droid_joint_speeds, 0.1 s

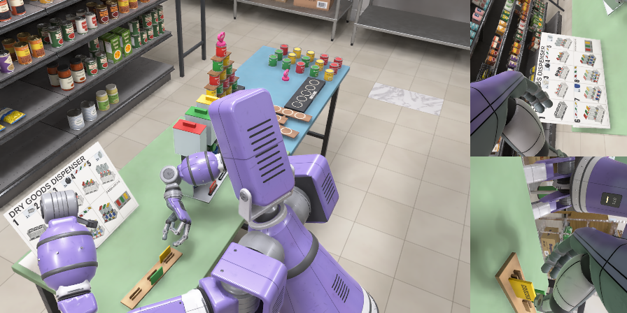R joints 94 39 -82 76 134 -85 -167, 458 -69 73, 7 78 -62, -100 9 0, 32, tips 15 23 124, 24 70 125, 6 71 126, -10 40 66. L joints 119 55 -58 97 82 -79 -22, 589 243 367, 34 24 -91, -58 82 0, 68, tips 15 -5 125, 24 -88 125, 7 -88 125, -10 -40 66. Torso joints 387. Base. Camera -162 720 1248, 34 -70 -63, -89 -46 3

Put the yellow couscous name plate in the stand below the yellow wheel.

[-0.23, -0.15, 0.28, -0.10, -0.24, -0.04, 0.07, 0.70, 0.000, 0.030, 0.000, 0.001, -0.022, 0.001, 0.000, -0.036, -0.001, 0.000, 0.000, 0.000, 0.02, -0.01, 0.01, -0.01, 0.01, -0.01, -0.01, 0.28, 0.000, 0.000, 0.000, 0.000, 0.000, 0.000, 0.000, 0.000, 0.000, 0.000, 0.000, 0.000, -0.007, 0.000, 0.000, 0.00]
